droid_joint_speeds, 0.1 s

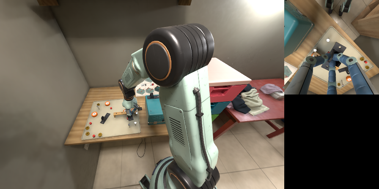R joints 3 14 117 1 43 -75, 402 -16 197, -2 1 -100, 32 95 0, 0, tips 0 -10 147, 6 5 145, -5 5 146. Torso joints 282. Base. Camera 37 160 757, 58 -44 -69, -60 -80 0

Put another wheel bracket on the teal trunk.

[0.39, -0.20, 0.05, 0.08, 0.19, 1.42, 0.97, 0.000, 0.000, 0.000, 0.000, 0.000, 0.000, 0.000, 0.000, 0.000, 0.000, 0.000, 0.000, 0.00]
